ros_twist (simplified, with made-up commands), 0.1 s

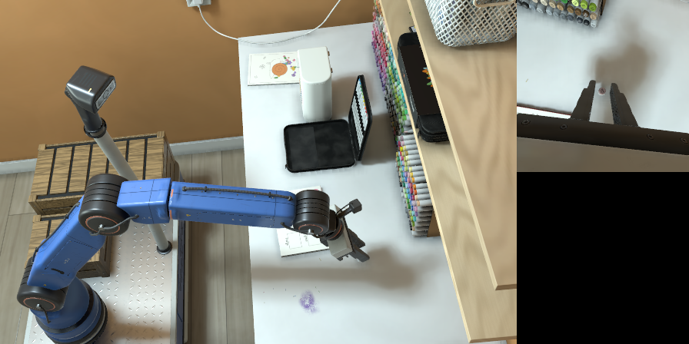R 369 882 49, -5 47 -88, 99 12 1, 30. Camera 1151 712 1544, -58 -5 -81, 6 99 -10

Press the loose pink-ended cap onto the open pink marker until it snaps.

twist: {linear: {x: 0.000, y: 0.000, z: 0.000}, angular: {x: 0.00, y: 0.00, z: 0.00}}
gripper: {position: 0.007}
